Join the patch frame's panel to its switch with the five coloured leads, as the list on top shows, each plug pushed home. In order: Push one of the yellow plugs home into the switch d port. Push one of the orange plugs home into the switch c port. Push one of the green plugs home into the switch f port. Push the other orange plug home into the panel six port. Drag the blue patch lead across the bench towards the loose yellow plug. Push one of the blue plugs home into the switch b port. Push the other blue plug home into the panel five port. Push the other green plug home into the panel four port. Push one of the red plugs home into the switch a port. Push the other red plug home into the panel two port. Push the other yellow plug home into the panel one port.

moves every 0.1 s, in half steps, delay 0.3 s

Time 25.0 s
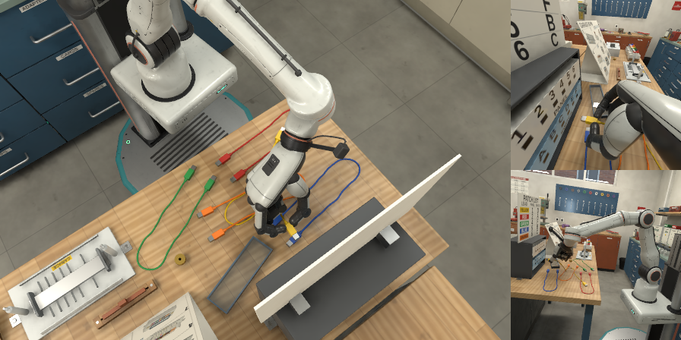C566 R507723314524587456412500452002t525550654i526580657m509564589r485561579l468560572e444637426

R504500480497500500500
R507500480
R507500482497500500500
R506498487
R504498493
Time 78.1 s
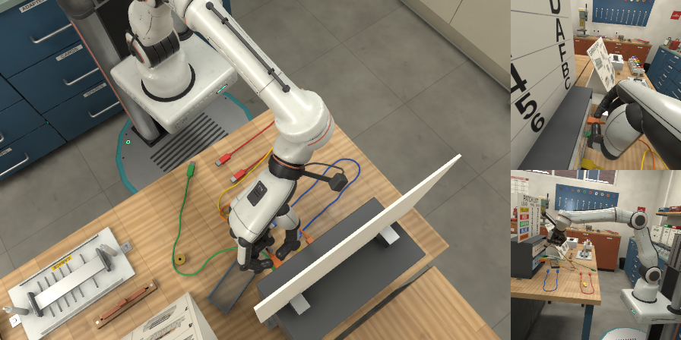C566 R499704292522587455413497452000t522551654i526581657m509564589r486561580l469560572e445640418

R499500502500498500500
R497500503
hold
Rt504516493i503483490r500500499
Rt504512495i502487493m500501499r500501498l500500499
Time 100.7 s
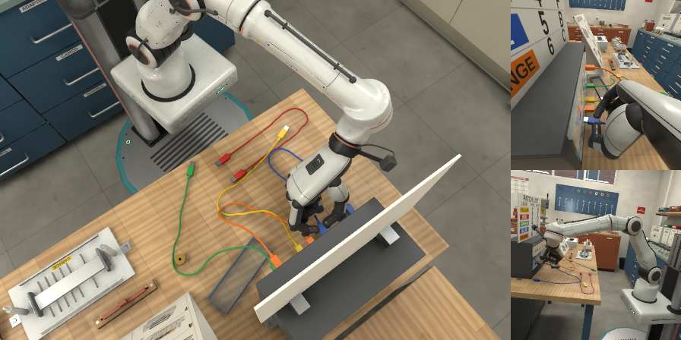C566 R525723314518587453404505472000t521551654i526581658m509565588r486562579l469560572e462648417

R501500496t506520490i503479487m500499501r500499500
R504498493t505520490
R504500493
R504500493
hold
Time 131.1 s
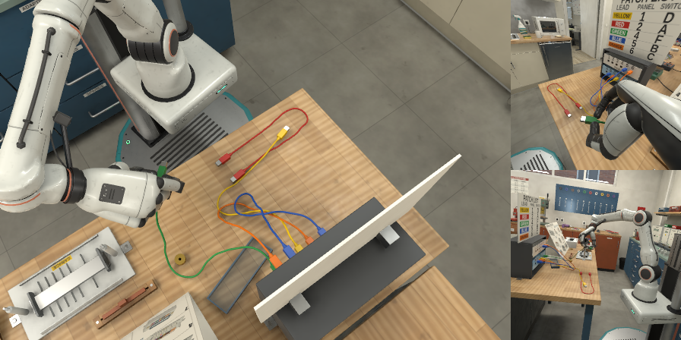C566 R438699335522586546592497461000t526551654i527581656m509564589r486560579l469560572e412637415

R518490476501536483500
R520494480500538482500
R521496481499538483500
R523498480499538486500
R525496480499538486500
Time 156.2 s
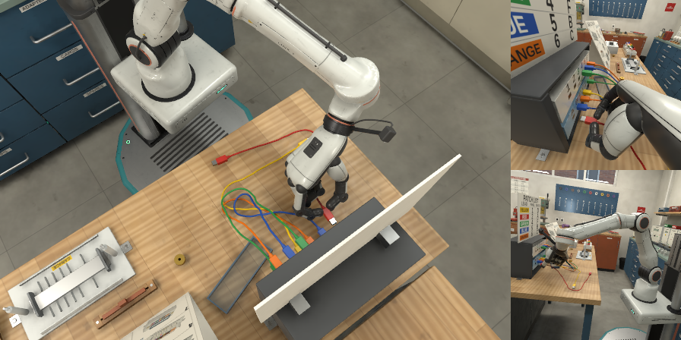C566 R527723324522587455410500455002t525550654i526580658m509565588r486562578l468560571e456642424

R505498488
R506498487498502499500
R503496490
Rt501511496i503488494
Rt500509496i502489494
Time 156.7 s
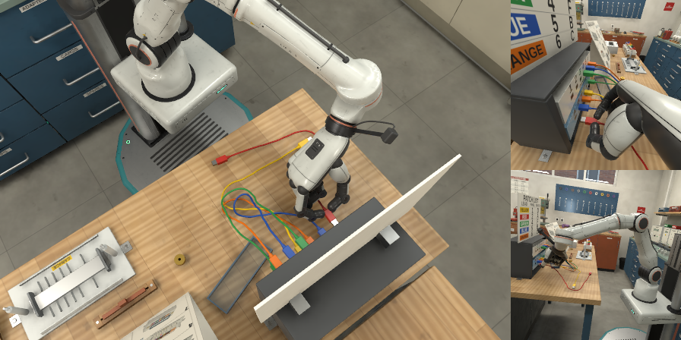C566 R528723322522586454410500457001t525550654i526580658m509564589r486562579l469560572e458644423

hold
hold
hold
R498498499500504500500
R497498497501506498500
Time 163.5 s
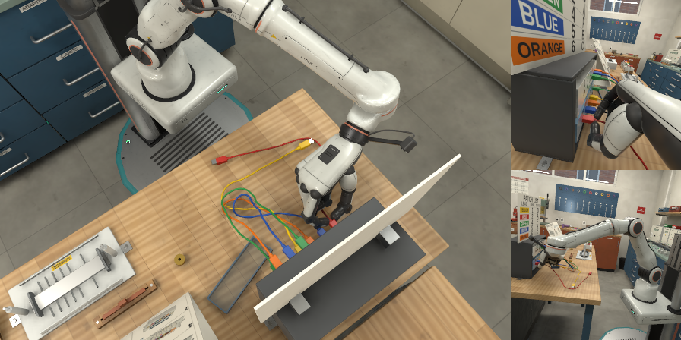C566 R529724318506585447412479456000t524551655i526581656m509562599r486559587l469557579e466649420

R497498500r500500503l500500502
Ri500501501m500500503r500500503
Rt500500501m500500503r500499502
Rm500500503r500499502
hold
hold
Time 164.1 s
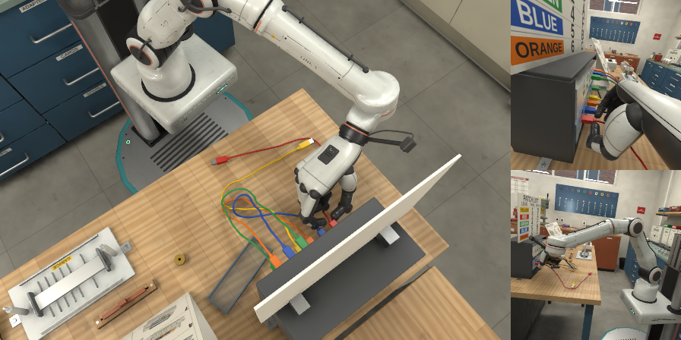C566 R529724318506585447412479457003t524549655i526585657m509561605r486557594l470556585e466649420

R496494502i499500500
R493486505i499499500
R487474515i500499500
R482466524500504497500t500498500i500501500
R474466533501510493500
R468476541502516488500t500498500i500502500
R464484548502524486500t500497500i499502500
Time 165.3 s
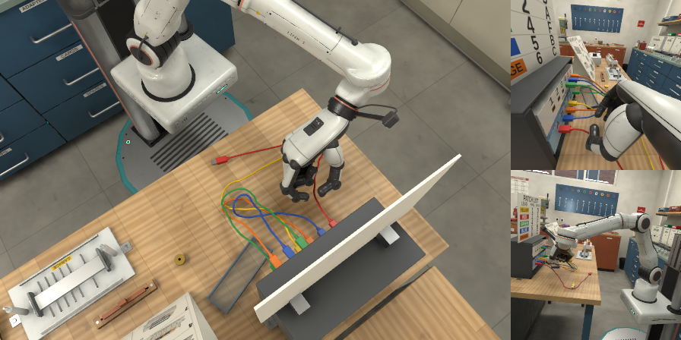C566 R519715332506584446403492476008t524545655i525588657m509562605r486557594l470556585e457642427

R455506543503536490500
R455508540504536493500
R453510539504536493500
R452510538505538494500
R453514536505538497500
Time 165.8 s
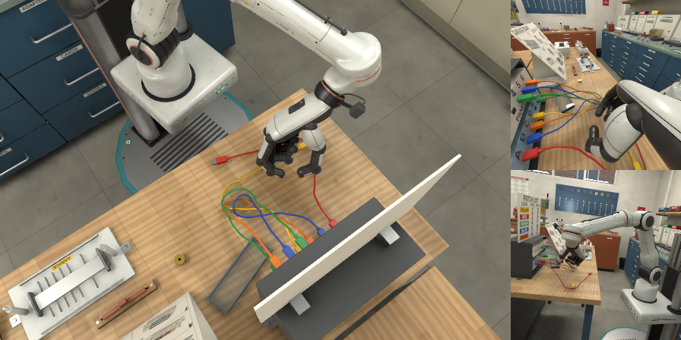C566 R505717346498585447401505511012t524543655i525590657m509562605r486557594l470556585e452639429

R453514533504538498500
R454516532504538498500
R454516529506538500500
R454516526506538502500
R455518525505538504500
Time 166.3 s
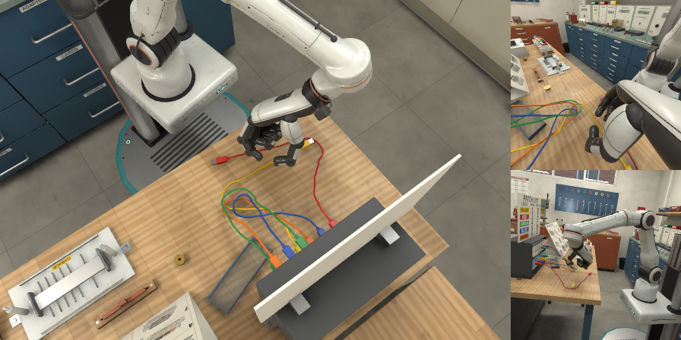C566 R494720355485586451409508541012t524543655i525590657m509562605r486557594l470556585e449638429

R456518523505538504500
R459518520505536504500
R462518517506532505500
R464520514506528505500
R477524509505518504500
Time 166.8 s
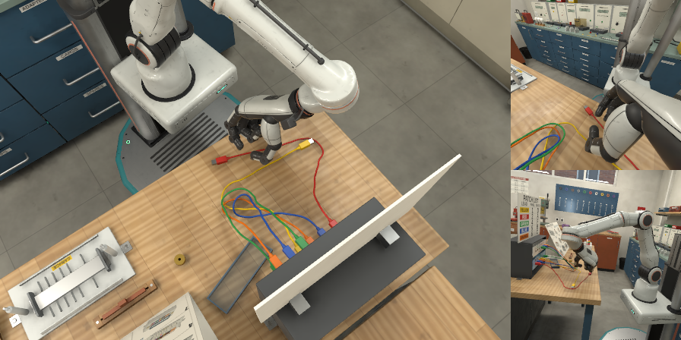C566 R481725363468587462429505571012t524543655i525590657m509562605r486557594l470556585e449639425

R488526505502510501500
R495522503
R497514500
R499508502500500500500
hold
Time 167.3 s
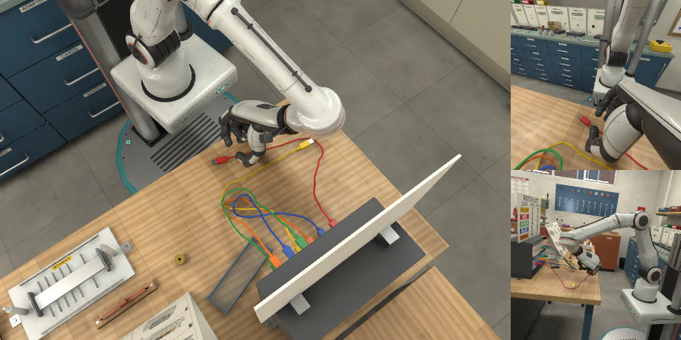C566 R474731366459587472444500583012t524543655i525590657m509562605r486557594l470556585e450640422

R497498500
hold
hold
R493498499
R487502497
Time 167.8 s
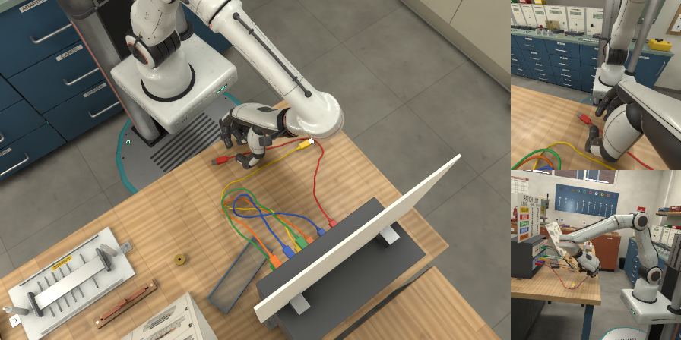C566 R474733366459587472444500583012t524543655i525590657m509562605r486557594l470556585e450640421

R478510495500502500500
R470520492
R474528494
R484530497501502498500t500505500i500496500
R493522499t501508500i501494500
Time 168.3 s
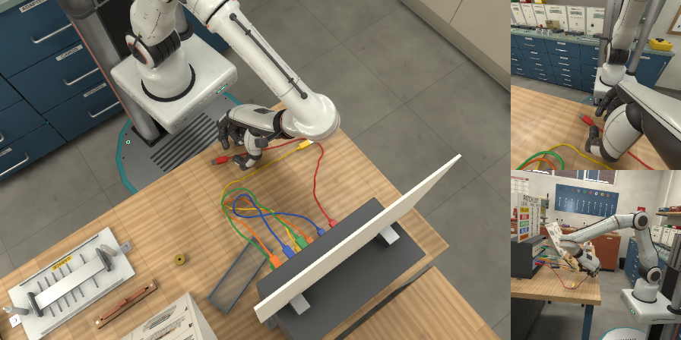C566 R470735365458587472445500583012t524543655i525590657m509562605r486557594l470556585e448640421

R497512500i501494499
Rt500503500i501495500
R497506500t499499499i500497499l501500499
Rt499507496i501491496m500500496r500500497l501500497
Rt501515492i503485492r500500496l501500496
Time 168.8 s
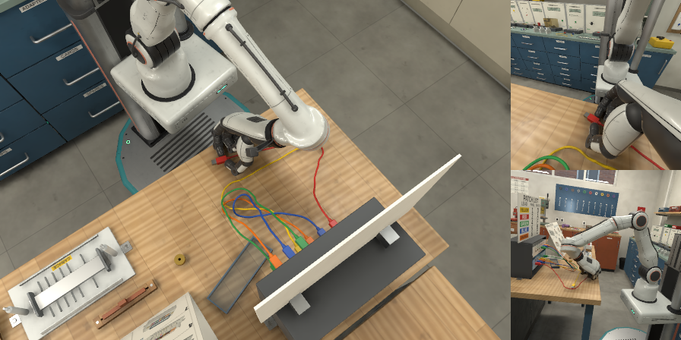C566 R468740365459587473445500584003t526549655i526584656m509562605r486557594l470556585e449640420

Rt501517492i503485492m500500495r500500496l501500496
Rt502518493i503484492m500500495r500500496l501501496
Rr500500496l501501496
Rm500500496r500501496l500501497
Ri501483491m500500496r499501496l500501497
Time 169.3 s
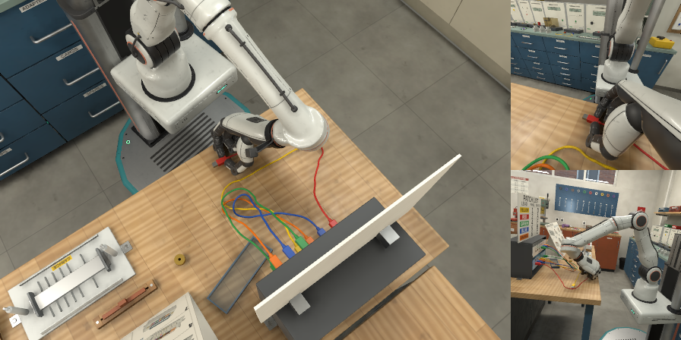C566 R468740365459587473445500584000t526550653i527581655m509562599r486557588l470556580e449641420

hold
Rm500500496r500501496l500501497
hold
R503498505m500501497r500502498l500501498
R509488511
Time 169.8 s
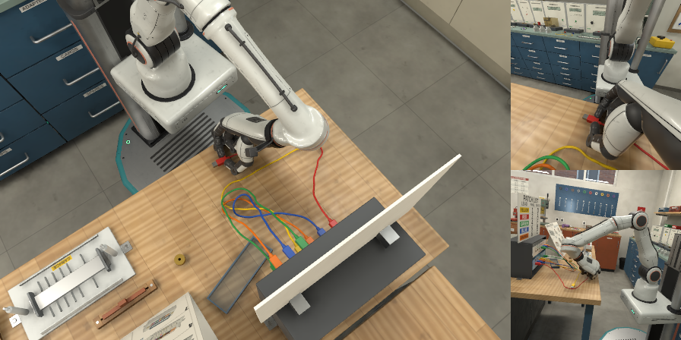C566 R468740365459587473445500584000t525550653i526581655m509562593r486558583l470558575e449641420

R521468518m500502498r499502499l500501499
R533448523t502514494i503486493r499502498l500501499
R542434528498496499500t502509496i502490495m500501498l500501498
R549428529497490497500t502511495i502488494m500500499l500500499
R560416528495482493500t502513494i502487493
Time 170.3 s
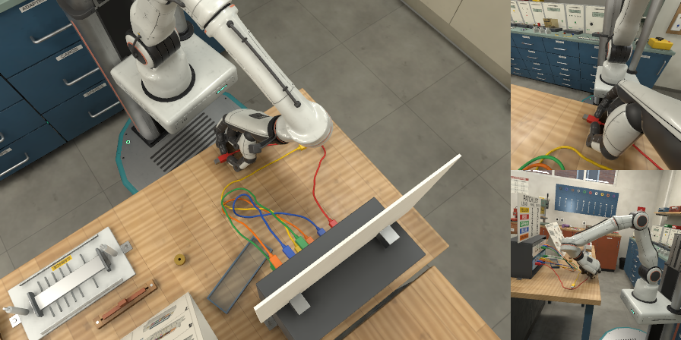C566 R473733368459587473445500584001t525551654i526581656m509564589r486561580l469560572e449640422

R567408526495474490500t502516493i503485492m500500501
R571404524495470488500t502517491i503483490
R571408519493466486500
R559428508492466488500l501500501
R549444498492464491500t503517492
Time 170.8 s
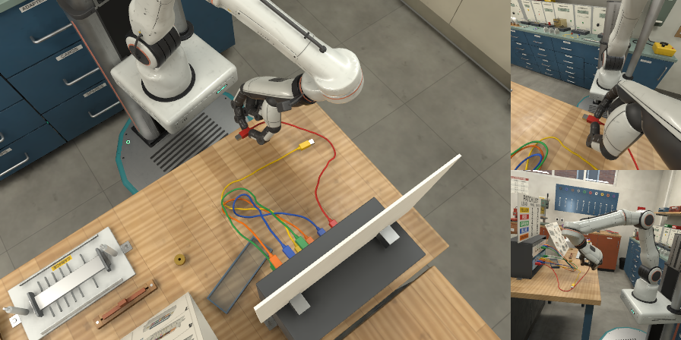C566 R489713374470589464432507573001t525551654i526581656m509564588r486561579l468560572e447637430

R542454488492464491500
R538458483492464491500
R538460480492462491500
R536466476491462492500
R536468470491462495500
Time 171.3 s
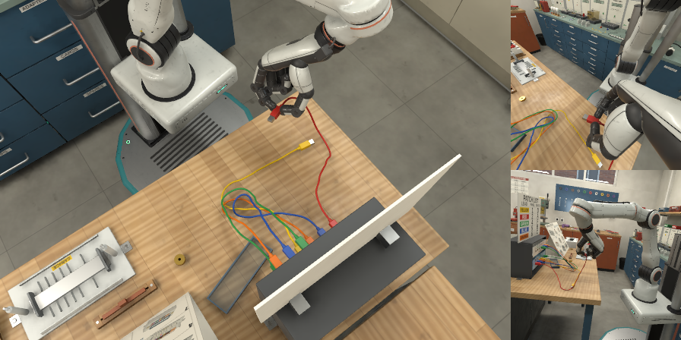C566 R505696373494588453413519546001t525551654i526581656m509564589r485561579l468560572e446636435

R534470466491462498500
R531476458492462501500
R527480452492462501500
R525488443492462503500
R519496435491462508500
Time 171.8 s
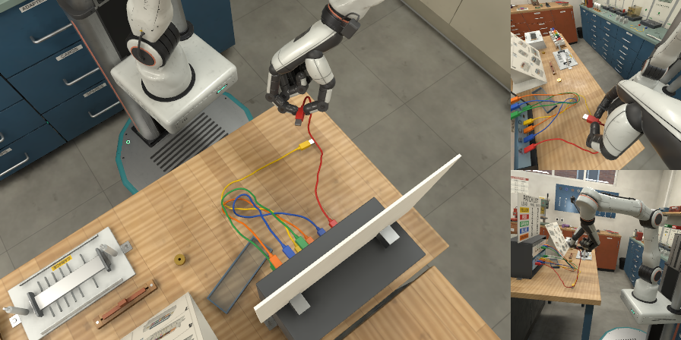C566 R517688365515585449404524512001t525551654i526581656m509564589r485561579l468560572e445635437

R511508425491464511500
R505516417492464512500
R497526411494466516500
R490536407496470517500
R484544410497476516500
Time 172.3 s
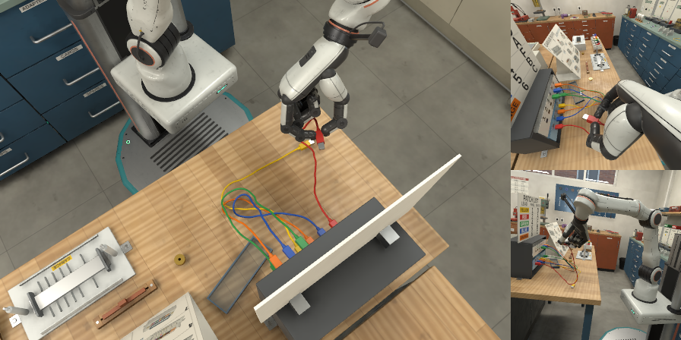C566 R524688345526584452405515473001t525551654i526581656m509564589r485561579l468560572e445635435

R481542423497482513500
R487540439498488509500
R494538455499494504500
R498528472
R499518486497500500500
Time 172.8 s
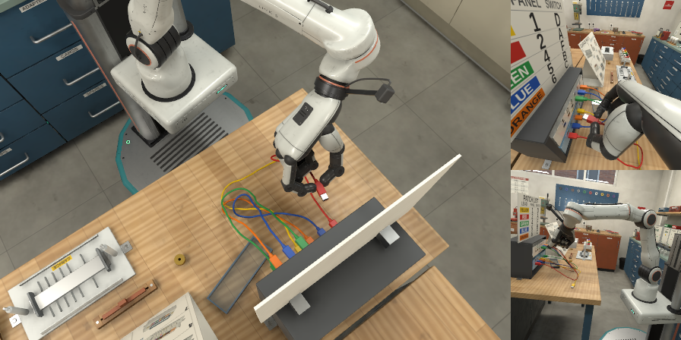C566 R521698324524587457411502454001t525551654i526581656m509564589r485561579l468560572e447638428

hold
Rt503514494i503486492l501500500
R497498500t502509496i502490495m500501498r500501498l500500499
Rt502506497i501493496m500500499r500501499
R498500499
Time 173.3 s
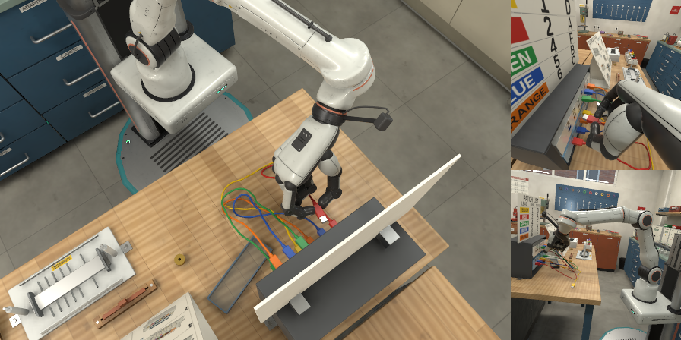C566 R521704319524587456412500452001t525551654i526581656m509564589r485561579l468560572e449639426

R502500494500496503500l501500501
R505498488502490504500
R507498485502490504500
R506498487t501508497i501492496m500500501
R504498493500498500500t501507498i501493497
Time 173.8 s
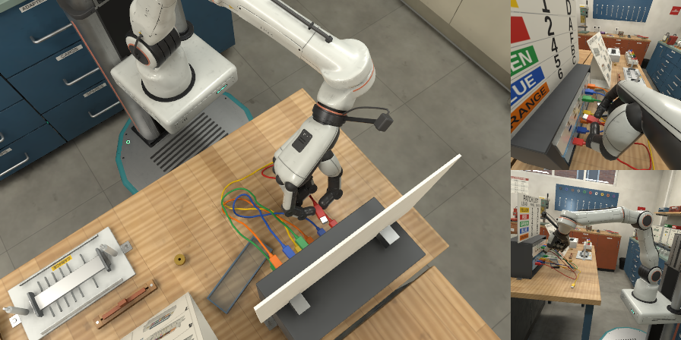C566 R522704317524587458414499449002t525550653i526581656m509564588r486562579l468560572e450639425

hold
R499498502
Rt502508497i502492496
hold
hold
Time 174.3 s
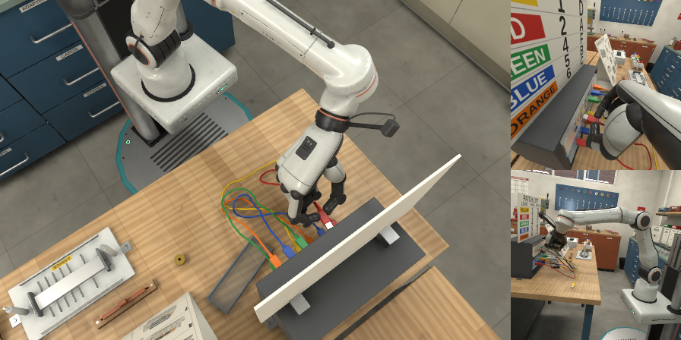C566 R523704315524588459415498447002t525550654i526581656m509564589r486562579l468560572e451640424

hold
R497498500500498500500
R498496499
R501496496
R504498493
R504500493
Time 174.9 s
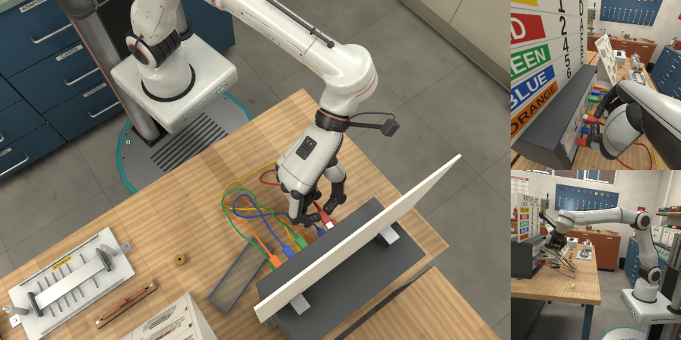C566 R523705315524588459416498446002t525550654i527581656m509564589r486562579l468560572e450640424

R504498493
R504496493
R504498493t502510497i501489495r500499500
Rt502512496i501488494
R500498497t503514495i503486493
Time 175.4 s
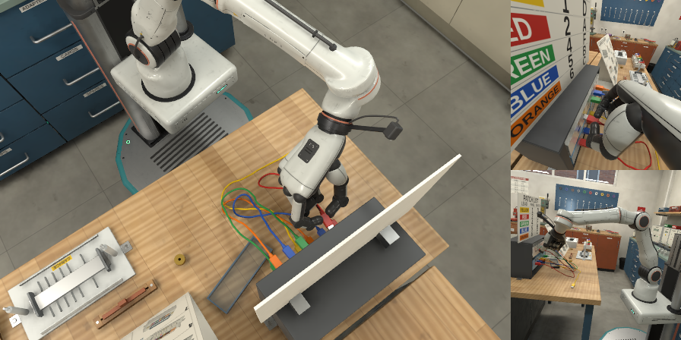C566 R525704314524588459416498447002t525550654i526581656m509564589r486562579l468560572e452641423

Rt503516493i503484491
Rt503518492i503482490
Ri504481489
hold
hold
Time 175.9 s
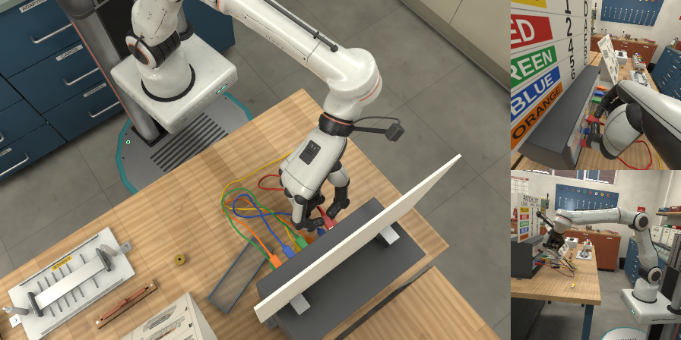C566 R525704313524588459416498447001t525551654i526581656m509564589r486561579l468560572e452641423

R501500496
R504500493
R505498491
R506496490
R508500488
R508504488499498502500t503518491i504481490
R506502490499494502500
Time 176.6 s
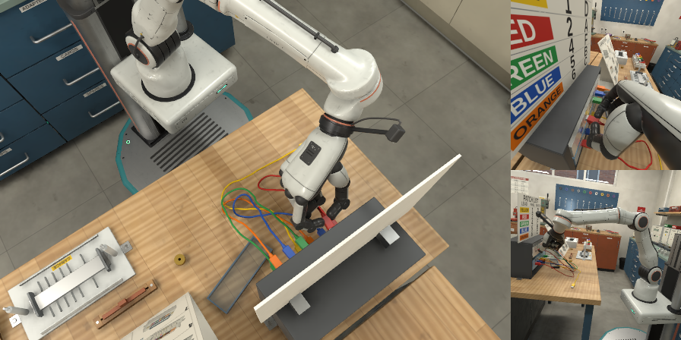C566 R525704312524588459415498447001t524551654i526582656m509564589r486561579l468560572e453642422

R506496490500490500500
R503496490500482500500
R499502492500478500500
R496500499500484500500
R497500503
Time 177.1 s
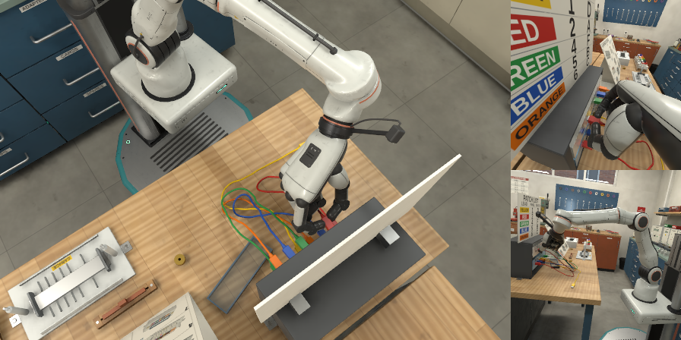C566 R526704311526588460418498443001t523551654i526582656m509564589r486561579l468560572e451641423

R497500503
R497500503
hold
hold
Rt501511495i502489494
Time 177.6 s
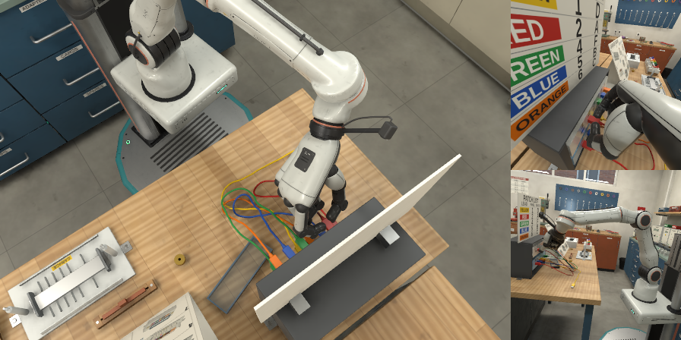C566 R525705311530588462424498435001t524551654i526581656m509564589r486561579l468560572e448639424

Rt500501500i500499500
Rt500499500i500501500
Rt500498500i500501500
Rt500498500i500501500
Rt500498500i500502500
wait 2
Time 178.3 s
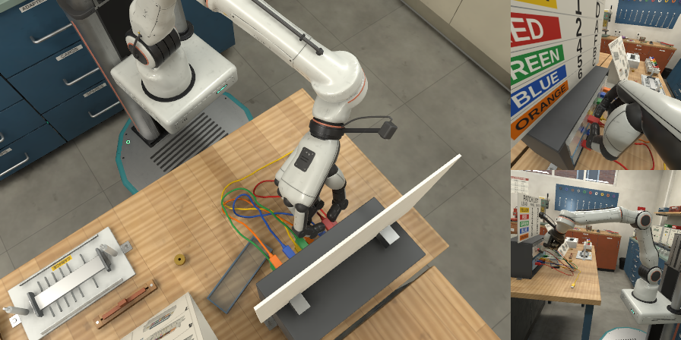C566 R525705311530588462424498435005t524548654i526584657m509564589r486561579l468560572e448639424

Ri500501500m500499505r500498503l501498503
Rm500498510r500498505l500499505
Rm500497511r500496507l501498505
Rm500500508r500498508l502496505
Rm500500506l501497505
R497496503r500501505l501498504
R495490506m500500503r500500503
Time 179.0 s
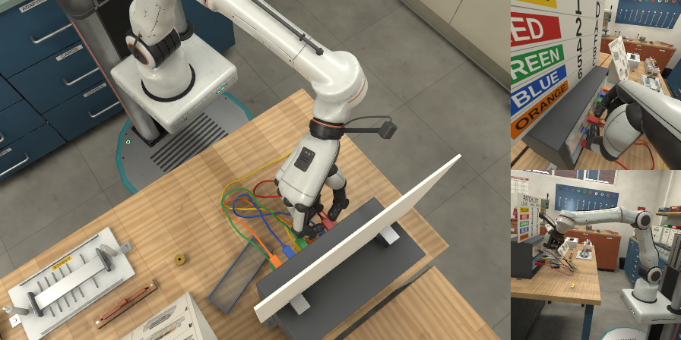C566 R525705311530588462424498435006t524547654i526586657m509561601r486557587l469556578e448639424

R491482511500498500500r500500503l501500502
R487470518
R489466525496494502500t500499500i499502499l500501502
R498472530492486503500
R505484531488478505500t500497500i499503500
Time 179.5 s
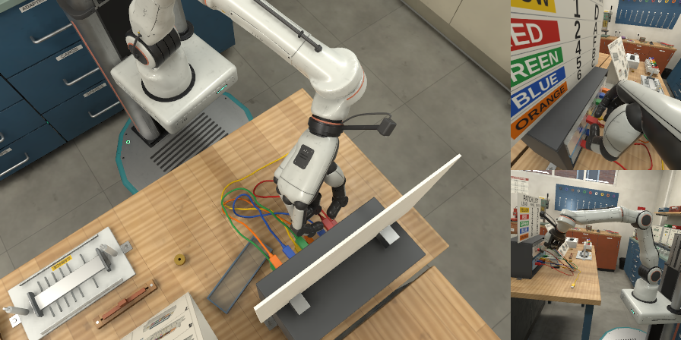C566 R524702313530588462424498435006t524547654i526586657m509562605r486557593l470554583e446637426

R511494533485472505500
R513502534485470505500t500497500i500502500
R513504534483468504500
R510504535485466503500i500501500
R507506535487464502500
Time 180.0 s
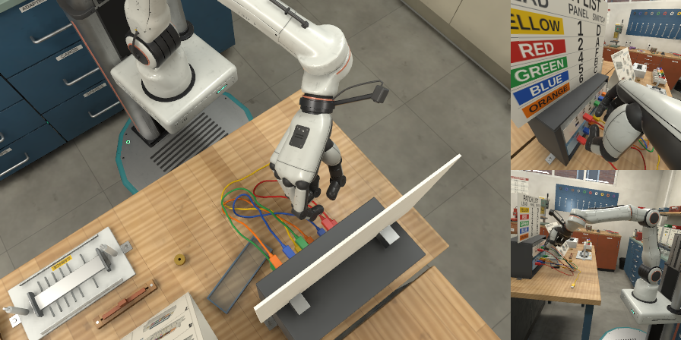C566 R526698322534585459441486421011t524544654i525590656m509562605r486557594l470555585e437633435

R506508536489464501500
R503512539490464499500
R500512540490464499500
R497514540493464499500
R495518540496464499500
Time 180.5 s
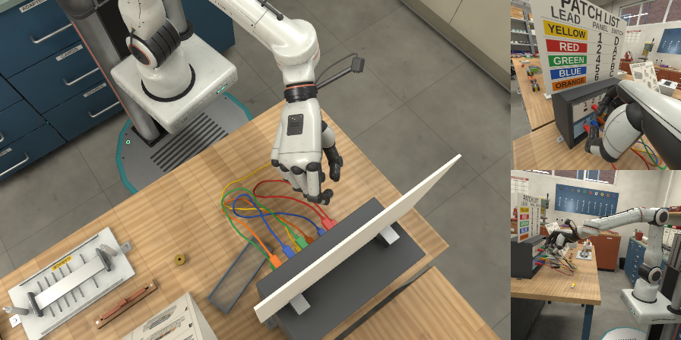C566 R530700330544581461467474409012t524543654i525590656m509562605r486557594l470555585e424631444

R491520542497462500500
R486524544499462502500
R484526544502464501500
R483528538506468502500
R484522528506476502500
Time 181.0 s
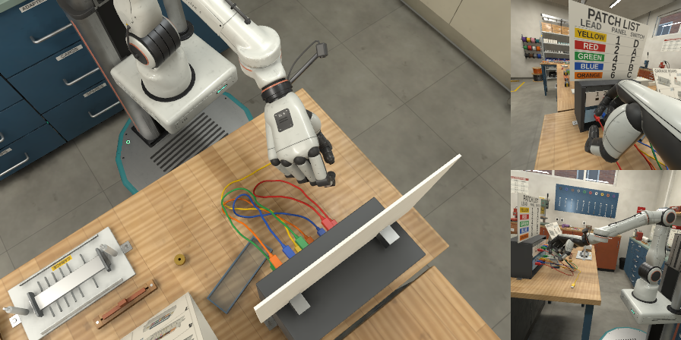C566 R529706344556579476504469405012t524543654i525590656m509562605r486557594l470555585e414631452

R489512517504484501500
R490514515504486501500
R489516517505488504500
R487518518506486505500
R479526527509478508500
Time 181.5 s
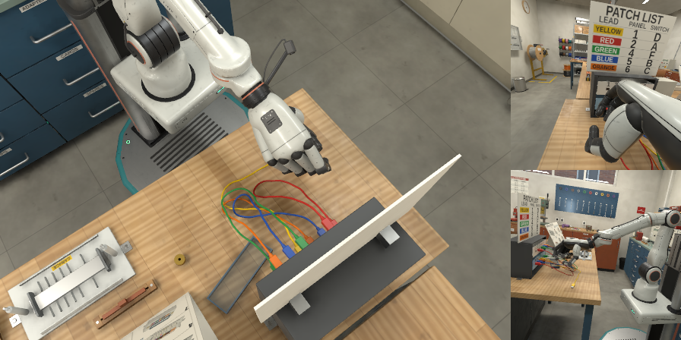C566 R526710352559580490524472407012t524543654i525590656m509562605r486557594l470555585e411631456

R469536536514472512500
R464540543517470511500
R462542541518470513500
R464542535518472516500
R468538528518478516500
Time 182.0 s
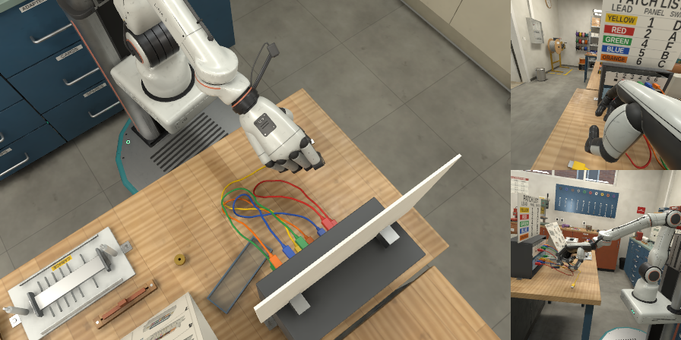C566 R521718361553584508543481412012t524543654i525591656m509562605r486557594l470555585e411631458

R477536517512484510500
R488534508506490505500
R495526503
R499516502
hold
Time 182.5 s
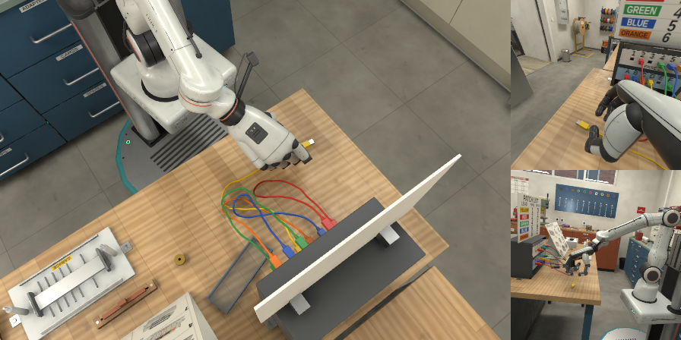C566 R512730370540587530562499422012t524543654i525591656m509562605r486557594l470555585e415631453

R500502500
hold
hold
hold
hold
R500498500
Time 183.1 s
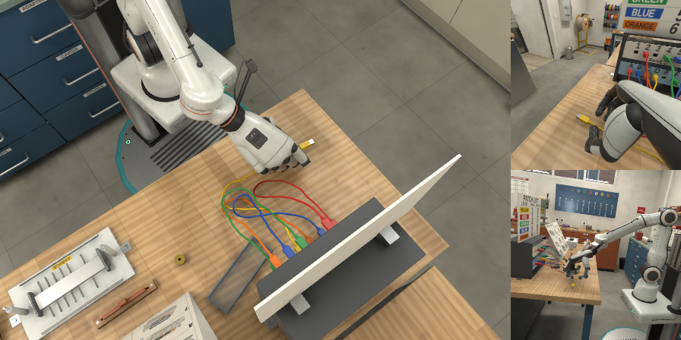C566 R512733371539587531562500422012t524543654i525591656m509562605r486557594l470555585e416631452

hold
hold
R500500500
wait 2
R504500501
R510502503502502501500
R520512507502506501500
R528522511500506500500
R523530510498504499500
R515530505t500503500i500497500
